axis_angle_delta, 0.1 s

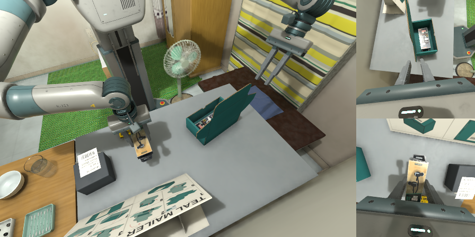R 555 -207 108, 0 0 -100, -22 -97 0, 58. L 691 306 233, 0 -44 -90, -100 -1 0, 32. Base. Camera 916 -241 661, -51 31 -80, 58 81 -6

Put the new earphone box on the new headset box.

right position: 0.1 0.7 0.0; rotation: 0.00 0.02 1.00 4.0; gripper: 5.3
left position: 0.0 0.0 0.0; rotation: 0.13 -0.11 0.99 0.1
base: 0.0 0.0 0.0
